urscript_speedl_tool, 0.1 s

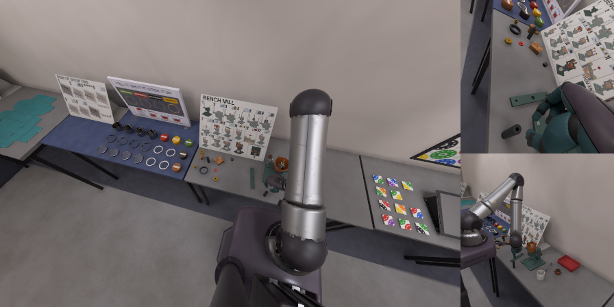R 211 806 272, -2 100 2, -67 -3 74, 6, tips 15 31 123, 16 61 124, 6 43 73, -10 41 65, -21 39 59. Base. Camera 1716, 0 85 52, 100 0 0

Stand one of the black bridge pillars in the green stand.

speedl(in_tool([0.008, -0.004, 0.008, 0.00, 0.00, 0.00]), a=5)
rq_move(217)
set_thumb([-0.010, -0.069, 0.020])
set_index([-0.012, 0.062, 0.016])
set_middle([0.000, -0.002, 0.010])
set_ring([0.000, 0.000, 0.000])
set_little([0.000, 0.000, 0.000])
set_base([0.000, 0.000, 0.00])
